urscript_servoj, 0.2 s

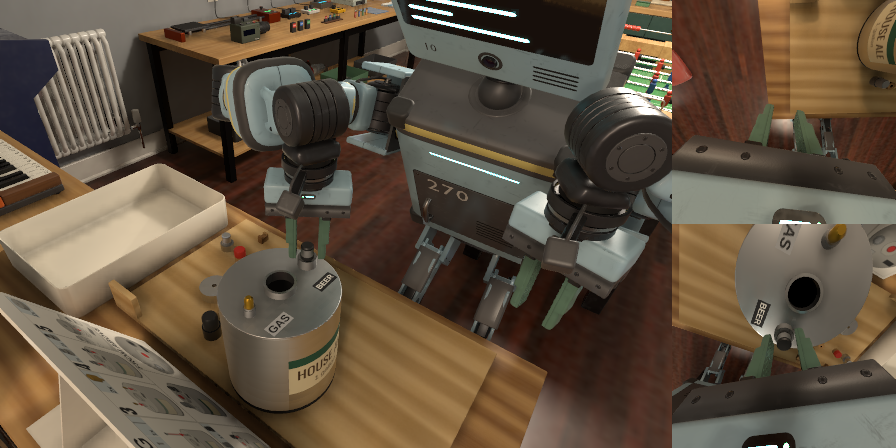R joints 136 28 -81 93 -77 105 -148, 514 -118 1027, 0 0 -100, 59 -81 1, 31. L joints 151 39 -92 100 -65 102 -132, 476 184 1076, 0 0 -100, -27 -96 0, 30. Torso joints 340. Base. Camera 889 169 1432, -67 -43 -61, -57 82 5
servoj([2.3666, 0.4806, -1.4139, 1.6162, -1.3426, 1.8274, -2.5897]) # right
rq_move(184) # right
servoj([2.6329, 0.6773, -1.6004, 1.7433, -1.1282, 1.7858, -2.3093]) # left
rq_move(186) # left
set_torso([0.340])
set_base([0.000, 0.000, 0.0000])

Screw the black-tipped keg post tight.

servoj([2.3686, 0.4824, -1.4168, 1.6157, -1.3386, 1.8222, -2.6480]) # right
rq_move(255) # right
servoj([2.6331, 0.6770, -1.6004, 1.7424, -1.1280, 1.7861, -2.3098]) # left
